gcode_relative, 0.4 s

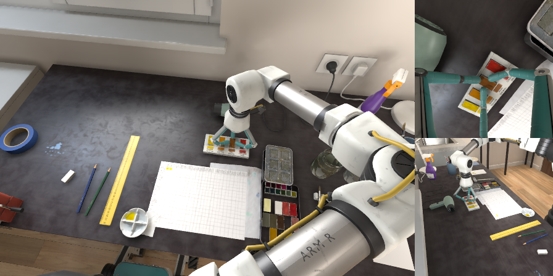R 571 -299 -8, 2 1 -100, -100 -1 -2, 20, tips 0 -14 166, 16 8 167, -15 8 167. Base. Camera 172 -259 675, 52 7 -85, 13 -99 1

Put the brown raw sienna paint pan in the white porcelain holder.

G91 G1 X0.0 Y0.0 Z0.0 A0.0 B0.0 C0.0 S20.5
M100 (thumb) 0.0 -2.1 0.7
M100 (index) 7.1 0.9 2.2
M100 (middle) -5.5 1.8 2.3
